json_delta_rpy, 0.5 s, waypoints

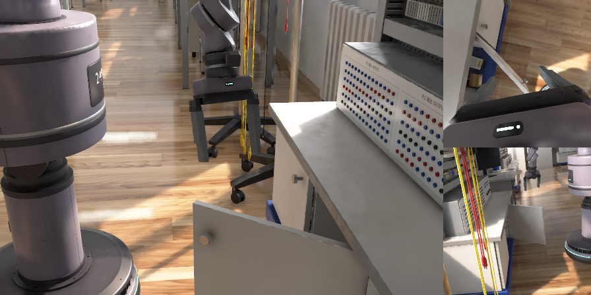R 435 -201 672, 9 -32 -94, -91 -41 6, 110. Camera 324 -1034 1046, 10 91 -40, 99 -11 1

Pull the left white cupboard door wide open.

{"arm": {"position": {"x": 40.3, "y": 98.9, "z": -35.4}, "rotation": {"roll": 21.9, "pitch": -4.8, "yaw": -33.5}, "grip": 0.91}}
